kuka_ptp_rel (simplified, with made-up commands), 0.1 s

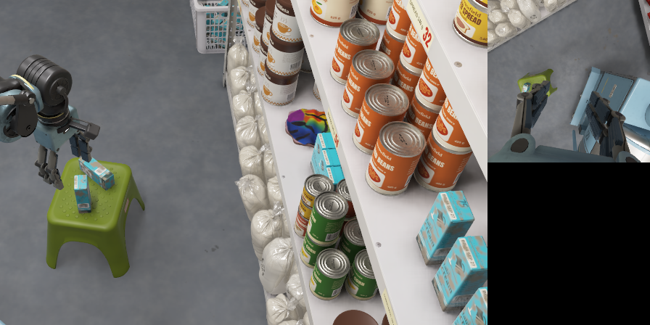R joints -91 2 124 -3 89 85, 262 485 813, 4 2 -100, 9 -100 -1, 80. Camera 1034 -56 1943, -33 54 -77, 80 60 8

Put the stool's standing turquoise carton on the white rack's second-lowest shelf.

PTP_REL {A1 -1.51, A2 2.47, A3 2.87, A4 -0.58, A5 -0.59, A6 -0.25}
